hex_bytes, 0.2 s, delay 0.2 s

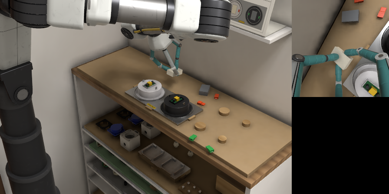R 89 740 1305, 33 90 29, -67 44 -60, 21, tips 0 -10 195, 19 6 198, -19 6 198. Base. Camera 1688, -1 55 84, 100 2 0

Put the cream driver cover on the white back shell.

7AB9557878827F7800F6E80080080080080080080D807800800800800
